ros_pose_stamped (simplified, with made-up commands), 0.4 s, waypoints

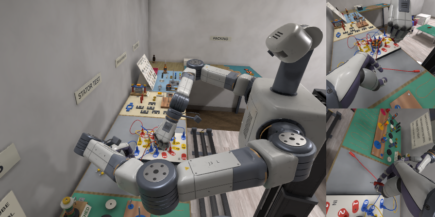R 445 7 174, 17 -22 -96, 23 96 -18, 0, tips 16 35 124, 16 56 125, 7 45 63, -10 42 57, -22 42 51. L 554 135 157, -50 0 -87, 0 100 0, 9, tips 16 -30 124, 15 -64 125, 7 -43 74, -10 -41 66, -21 -39 60. Base. Camera 300 658 744, 21 -85 -48, -97 -25 3
right_pose: {position: {x: 0.4454, y: 0.0075, z: 0.1743}, orientation: {x: 0.106, y: 0.985, z: -0.100, w: 0.095}}
right_gripper: {position: 0.0004}
right_thumb: {thumb_x: 0.0159, thumb_y: 0.0350, thumb_z: 0.1241}
right_index: {index_x: 0.0160, index_y: 0.0559, index_z: 0.1254}
right_middle: {middle_x: 0.0068, middle_y: 0.0448, middle_z: 0.0634}
right_ring: {ring_x: -0.0103, ring_y: 0.0419, ring_z: 0.0565}
right_little: {little_x: -0.0218, little_y: 0.0416, little_z: 0.0511}
left_pose: {position: {x: 0.5540, y: 0.1346, z: 0.1568}, orientation: {x: 0.000, y: -0.966, z: 0.000, w: 0.260}}
left_gripper: {position: 0.0086}
left_thumb: {thumb_x: 0.0156, thumb_y: -0.0300, thumb_z: 0.1241}
left_index: {index_x: 0.0154, index_y: -0.0637, index_z: 0.1253}
left_middle: {middle_x: 0.0067, middle_y: -0.0434, middle_z: 0.0744}
left_ring: {ring_x: -0.0099, ring_y: -0.0406, ring_z: 0.0656}
left_little: {little_x: -0.0213, little_y: -0.0391, little_z: 0.0596}
base: {forward: 0.0000, left: 0.0000, turn_left: 0.000}

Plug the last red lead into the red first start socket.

right_pose: {position: {x: 0.4850, y: -0.0781, z: 0.1522}, orientation: {x: 0.205, y: 0.920, z: -0.128, w: 0.308}}
right_gripper: {position: 0.0000}
right_thumb: {thumb_x: 0.0179, thumb_y: 0.0510, thumb_z: 0.1181}
right_index: {index_x: 0.0186, index_y: 0.0403, index_z: 0.1189}
right_middle: {middle_x: 0.0068, middle_y: 0.0447, middle_z: 0.0633}
right_ring: {ring_x: -0.0103, ring_y: 0.0429, ring_z: 0.0560}
right_little: {little_x: -0.0214, little_y: 0.0416, little_z: 0.0510}
left_pose: {position: {x: 0.5543, y: 0.1346, z: 0.1567}, orientation: {x: 0.000, y: -0.966, z: -0.001, w: 0.259}}
left_gripper: {position: 0.0089}
left_thumb: {thumb_x: 0.0155, thumb_y: -0.0300, thumb_z: 0.1240}
left_middle: {middle_x: 0.0066, middle_y: -0.0435, middle_z: 0.0746}
left_ring: {ring_x: -0.0099, ring_y: -0.0406, ring_z: 0.0657}
left_little: {little_x: -0.0211, little_y: -0.0392, little_z: 0.0600}
base: {forward: -0.0001, left: 0.0000, turn_left: 0.000}
